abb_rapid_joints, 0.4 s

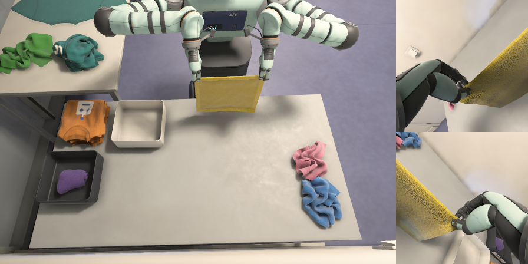R joints 112 71 -68 135 114 -109 125, 432 -124 1046, 1 0 -100, 100 1 1, 0, tips 17 34 104, 18 47 106, 3 43 103. L joints 95 62 -46 134 124 -135 138, 432 123 1046, 1 0 -100, -100 -1 -1, 0, tips 14 -34 103, 18 -48 105, 3 -46 104. Torso joints 175. Base. Camera 1013 -107 1797, -42 -2 -91, 2 100 -3
T_ROB_R: MoveAbsJ [112.4,71.1,-67.6,135.2,114.2,-108.6,124.9], vmax, fine, tool0;
T_ROB_R: g_MoveTo 0.0;
T_ROB_R: Set_thumb [16.6,33.9,103.6];
T_ROB_R: Set_index [18.4,47.4,105.9];
T_ROB_R: Set_middle [3.3,43.1,103.1];
T_ROB_L: MoveAbsJ [94.6,61.6,-45.9,134.3,124.4,-134.8,137.8], vmax, fine, tool0;
T_ROB_L: g_MoveTo 0.0;
T_ROB_L: Set_thumb [14.3,-34.3,103.2];
T_ROB_L: Set_index [18.3,-47.5,105.1];
T_ROB_L: Set_middle [3.2,-46.1,103.8];
Set_torso [174.7];
Set_base [0.0,0.0,0.0];

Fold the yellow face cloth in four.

T_ROB_R: MoveAbsJ [113.0,71.5,-67.7,135.6,115.4,-108.8,125.2], vmax, fine, tool0;
T_ROB_R: Set_thumb [15.0,47.5,97.7];
T_ROB_R: Set_index [17.1,35.2,100.7];
T_ROB_R: Set_middle [3.4,42.1,102.6];
T_ROB_L: MoveAbsJ [95.2,62.3,-46.0,134.9,125.7,-134.4,138.0], vmax, fine, tool0;
T_ROB_L: Set_thumb [13.9,-46.8,97.9];
T_ROB_L: Set_index [17.1,-37.6,101.2];
T_ROB_L: Set_middle [3.6,-43.8,103.0];
Set_base [-0.1,0.1,0.0];
